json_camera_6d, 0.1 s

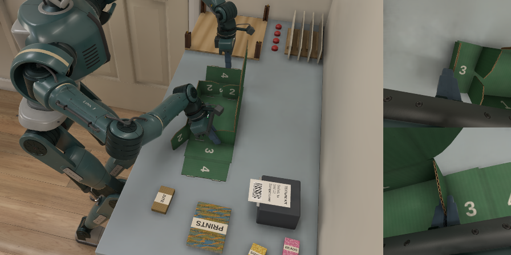R 85 40 1312, 50 67 55, -21 71 -67, 2. L 139 -238 1488, 10 77 63, -21 63 -75, 0. Base. Camera 995, 0 -69 -72
{"right": {"position": [0.085, 0.040, 1.312], "rotation": [0.837, -0.222, -0.500, -0.213, 0.709, -0.672], "gripper": 0.002}, "left": {"position": [0.139, -0.238, 1.488], "rotation": [0.973, 0.057, -0.222, -0.207, 0.632, -0.747], "gripper": 0.000}, "base": [0.000, 0.000, 0.000]}

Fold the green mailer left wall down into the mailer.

{"right": {"position": [0.085, 0.049, 1.321], "rotation": [0.850, -0.210, -0.484, -0.207, 0.711, -0.672], "gripper": 0.003}, "left": {"position": [0.135, -0.214, 1.473], "rotation": [0.973, 0.059, -0.222, -0.216, 0.563, -0.798], "gripper": 0.000}, "base": [0.000, 0.000, 0.000]}
